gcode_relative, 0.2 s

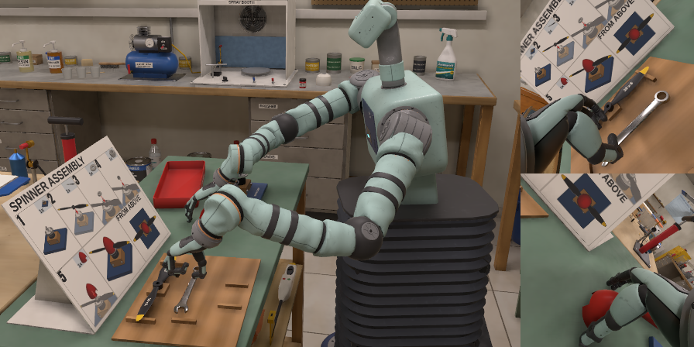R 578 125 11, 0 0 -100, 98 -18 0, 81, tips 13 -8 104, 18 86 105, 4 87 105. L 585 480 47, 0 0 -100, -99 12 0, 14, tips 14 -21 90, 14 -59 91, 6 -36 62. Base. Camera 415 1499 683, 1 -93 -36, -100 -1 -1

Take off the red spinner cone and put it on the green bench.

T1 G91 G1 X-0.3 Y-0.1 Z2.7
T1 M100 (middle) 0.0 -1.6 0.2
